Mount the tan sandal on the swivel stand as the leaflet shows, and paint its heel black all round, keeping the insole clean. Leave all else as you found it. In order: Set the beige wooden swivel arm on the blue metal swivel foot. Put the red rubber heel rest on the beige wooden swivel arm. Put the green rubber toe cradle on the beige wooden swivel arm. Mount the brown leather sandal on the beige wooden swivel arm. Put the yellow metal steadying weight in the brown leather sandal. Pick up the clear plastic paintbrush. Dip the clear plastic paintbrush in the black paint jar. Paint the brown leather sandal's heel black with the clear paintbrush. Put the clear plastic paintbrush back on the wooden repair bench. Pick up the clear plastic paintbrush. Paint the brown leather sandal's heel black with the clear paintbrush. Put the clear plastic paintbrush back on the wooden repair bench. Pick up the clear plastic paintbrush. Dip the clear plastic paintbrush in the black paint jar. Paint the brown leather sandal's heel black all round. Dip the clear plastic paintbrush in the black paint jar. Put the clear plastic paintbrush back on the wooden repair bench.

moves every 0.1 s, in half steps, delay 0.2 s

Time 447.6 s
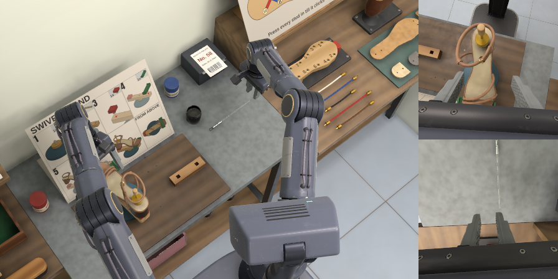C562 R549924518500600501435500576024e569833449 L439899428537587466432500426077e445833375

L472460464
L485478480
hold
hold
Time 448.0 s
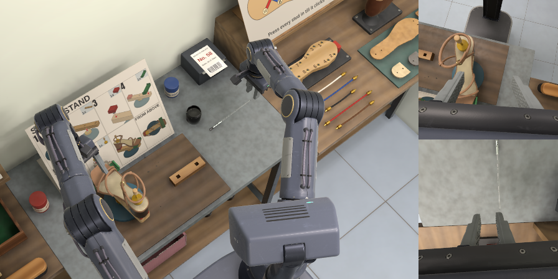C562 R549924518500600501435500576024e569833449 L431887418537587467432500426077e441824367

L501500496
hold
hold
hold
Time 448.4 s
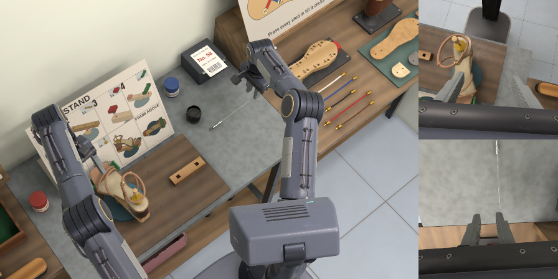C562 R549924518500600501435500576024e569833449 L430886418537587466432500426077e441824366

hold
hold
hold
hold
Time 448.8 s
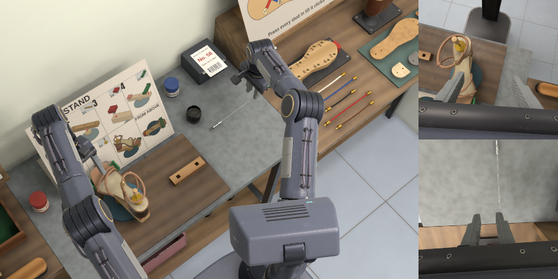C562 R549924518500600501435500576024e569833449 L430886418537587466432500426077e441824366

hold
hold
L499498496
hold
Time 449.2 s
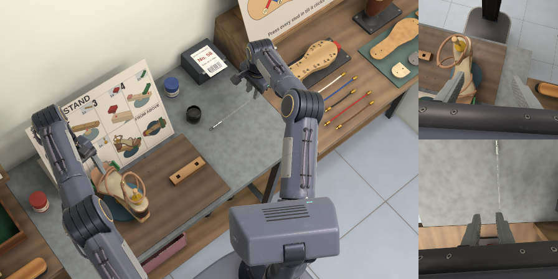C562 R549924518500600501435500576024e569833449 L430886418537587466432500426077e441824366

hold
hold
hold
hold
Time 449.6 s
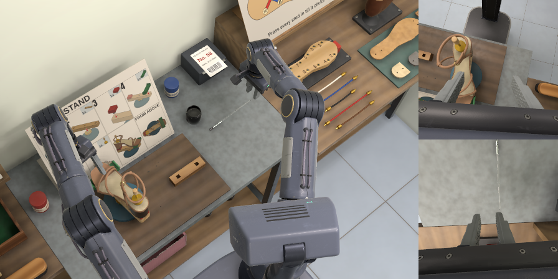C562 R549924518500600501435500576024e569833449 L430886418537587466432500426077e441824366

hold
hold
hold
hold
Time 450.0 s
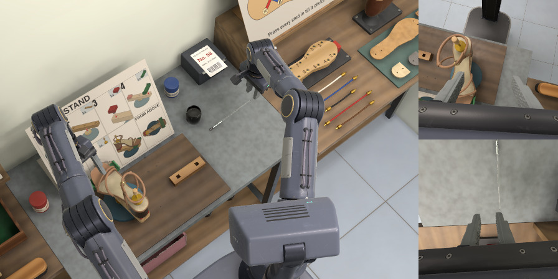C562 R549924518500600501435500576024e569833449 L430886418537587466432500426077e441824366

done
